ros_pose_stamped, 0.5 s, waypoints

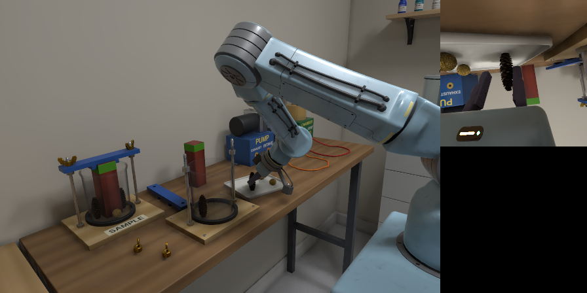R 565 -88 41, 66 11 -75, -18 98 -1, 40. Base. Camera 32 588 406, 67 -68 -28, -72 -69 -4
pose: {position: {x: 0.5651, y: -0.0882, z: 0.0411}, orientation: {x: -0.088, y: 0.931, z: 0.027, w: 0.355}}
gripper: {position: 0.0401}
base: {forward: 0.0000, left: 0.0000, turn_left: 0.000}

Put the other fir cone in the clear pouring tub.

pose: {position: {x: 0.5689, y: -0.0796, z: 0.0512}, orientation: {x: 0.008, y: 0.961, z: 0.047, w: 0.271}}
base: {forward: 0.0001, left: 0.0000, turn_left: 0.000}
